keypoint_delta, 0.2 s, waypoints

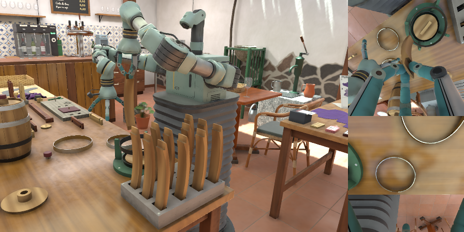R -315 396 1252, 1 100 0, -18 0 98, 142, tips 0 -108 127, 96 55 129, -95 55 129. L -185 166 1101, -7 99 8, 65 11 -75, 3, tips 0 15 147, 5 -5 145, -5 -5 144. Base. Camera 545, 1 30 95, 100 -3 0

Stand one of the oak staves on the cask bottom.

R500500500500500500500500500t500499499i500500500m499500499 L505514497505501488491499502t500477487i479514483m521514483
